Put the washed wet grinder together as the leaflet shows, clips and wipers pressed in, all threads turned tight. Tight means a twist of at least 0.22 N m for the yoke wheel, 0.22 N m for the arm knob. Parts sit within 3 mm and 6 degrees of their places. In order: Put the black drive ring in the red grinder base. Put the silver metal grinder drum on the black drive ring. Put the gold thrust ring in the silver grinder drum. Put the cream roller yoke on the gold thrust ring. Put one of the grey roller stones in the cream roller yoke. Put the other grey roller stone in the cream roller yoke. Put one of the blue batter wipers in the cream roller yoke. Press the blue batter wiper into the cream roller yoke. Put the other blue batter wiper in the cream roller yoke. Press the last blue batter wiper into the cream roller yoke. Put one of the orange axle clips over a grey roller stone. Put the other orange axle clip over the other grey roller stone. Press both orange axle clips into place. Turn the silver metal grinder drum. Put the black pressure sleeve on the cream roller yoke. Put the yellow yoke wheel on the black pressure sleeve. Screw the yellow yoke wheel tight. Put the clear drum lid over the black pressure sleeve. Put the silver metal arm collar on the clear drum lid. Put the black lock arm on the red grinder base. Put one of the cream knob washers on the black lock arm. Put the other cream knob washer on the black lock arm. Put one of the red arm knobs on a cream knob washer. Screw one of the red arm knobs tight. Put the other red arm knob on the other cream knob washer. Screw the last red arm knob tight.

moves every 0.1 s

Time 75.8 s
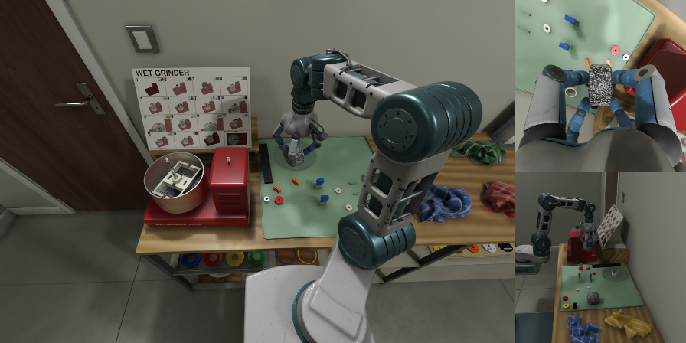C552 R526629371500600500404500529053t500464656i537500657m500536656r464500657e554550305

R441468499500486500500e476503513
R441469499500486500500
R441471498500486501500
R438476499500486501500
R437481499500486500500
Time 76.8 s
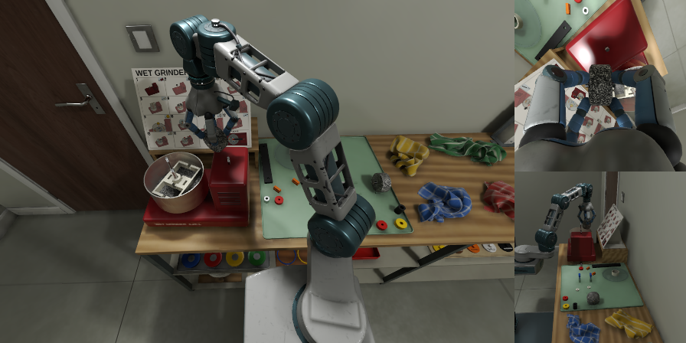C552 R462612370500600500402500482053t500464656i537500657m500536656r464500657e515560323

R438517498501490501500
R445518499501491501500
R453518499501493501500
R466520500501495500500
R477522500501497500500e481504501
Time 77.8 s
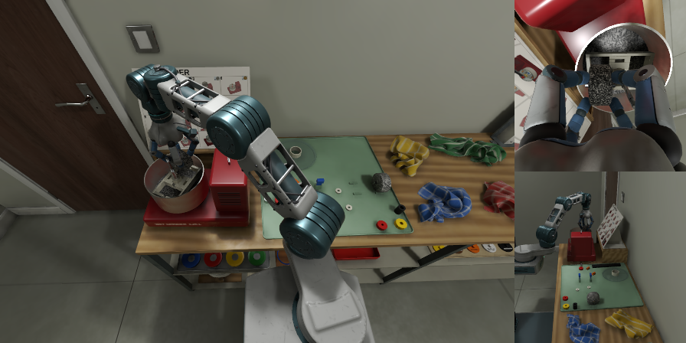C552 R431637369500600500406500465053t500464656i537500657m500536656r464500657e489570326

hold
hold
R501498500
hold
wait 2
R501503500500499500500
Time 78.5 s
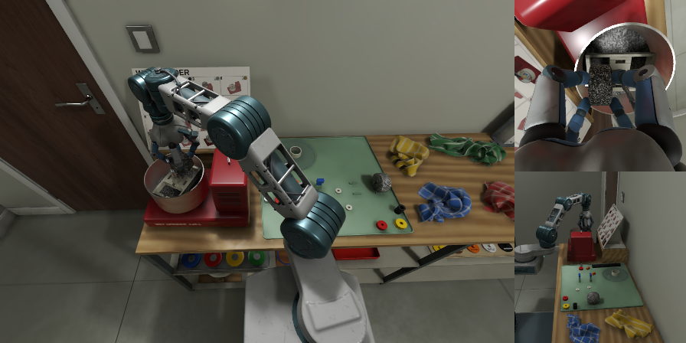C552 R432638369500600500406500465053t500464656i537500657m500536656r464500657e490570326

R502509500
R501515500500499500500
R501518499
R500518499t500519493i467499484m501468485r533499484
R501515500
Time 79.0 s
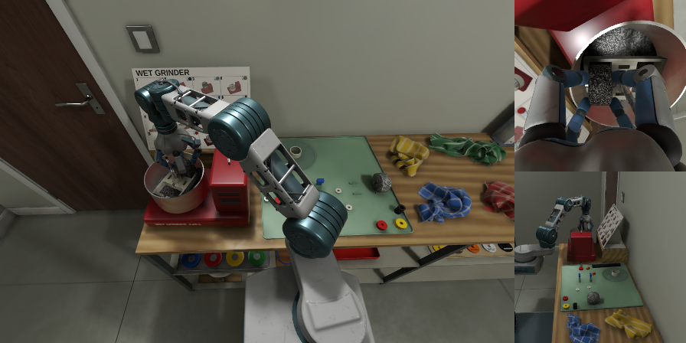C552 R432647369500600500407500464053t500464656i537500657m500536656r464500657e490571327

R501511500
R500508500
R500504499
hold
R501500501
hold
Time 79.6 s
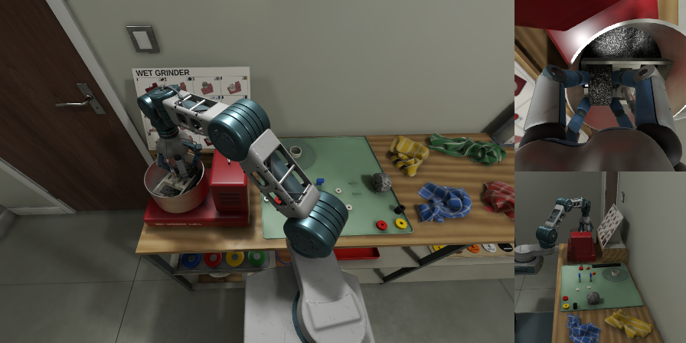C552 R432651369500600500407500464053t500464656i537500657m500536656r464500657e489572327

hold
R501501501t500510497i482499494m500483494r517499494
Rt500499500i499500500m500499500r499500500
R501500500t500498500i502500500m500502500r498500500
Rt500496500i504500500m500504500r496500500
R501499501
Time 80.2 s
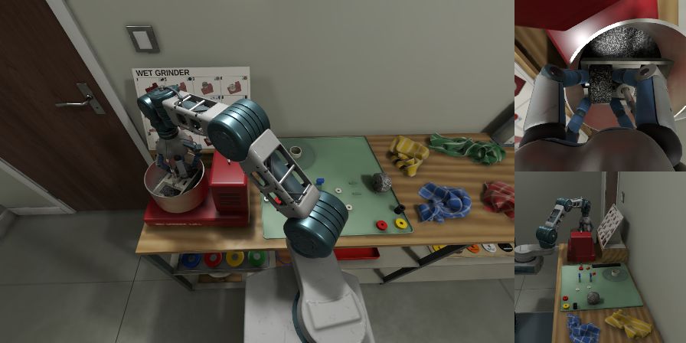C552 R432651369500600500407500464060t500462656i541500657m500540657r462500657e489572327

hold
Rr497500500
Rt500497500r496500500
hold
R501501501r496500501
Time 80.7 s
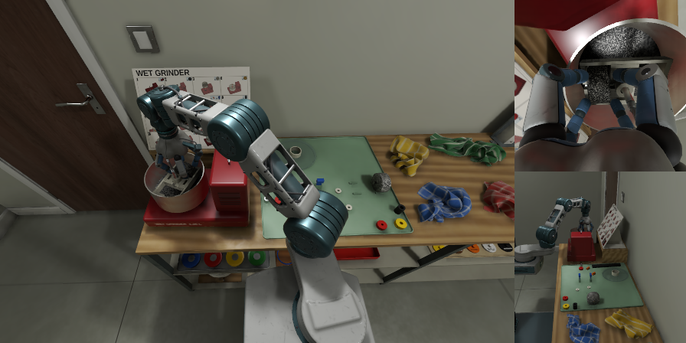C552 R431651369500600500407500464062t500460656i542500657m500541657r461500656e489572327

R501501500t500497501r495500501
hold
R501496500
R501489501
R502477501t500490500i506500500m500506500r488500500
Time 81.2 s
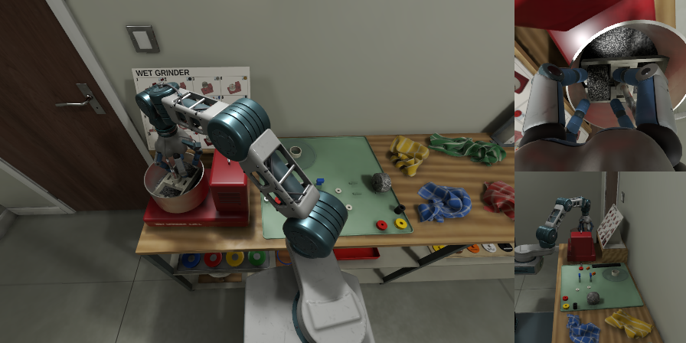C552 R432648369500600500407500464065t500457657i542500657m500542657r457500657e489572327

R504464500t500491500i507500500m500507500r490500500
R508456499500501500500t500495500r495500500
R515454500500502500500t500500501m500504501r500500501
R521460500500503500500
R527469501500504499500
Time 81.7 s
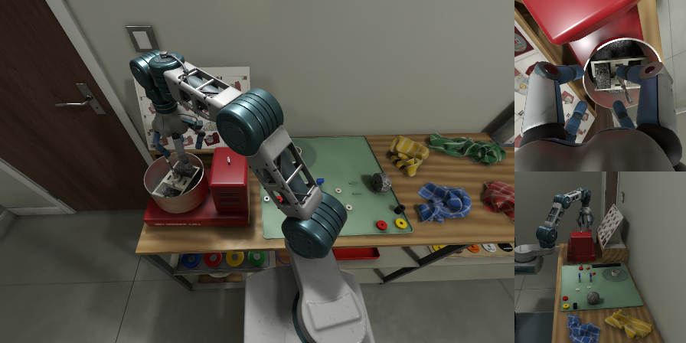C552 R439626369499600501406499467080t500451657i549500657m500549658r450500658e495565324

R535478501499506499500r501500500
R546485501499507500500
R557488502500509500500
R564489502500511500500
R564493501499511499500
